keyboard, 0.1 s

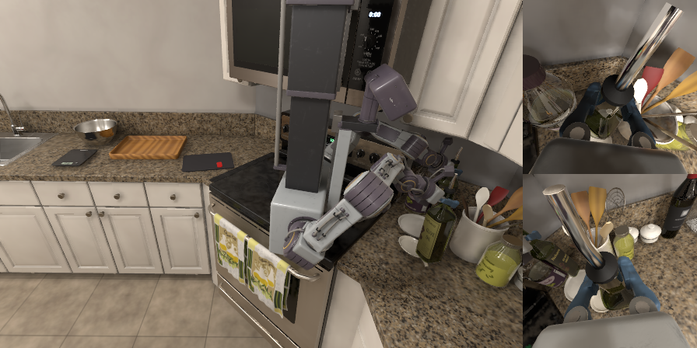R 582 491 711, 91 42 3, 3 -1 -100, 23. L 745 513 947, 88 43 22, 24 1 -97, 25. Base. Camera 794, 1 50 87, 100 -1 0

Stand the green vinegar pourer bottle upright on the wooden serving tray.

R> x23 L> a14 r1 s9 e3 x25
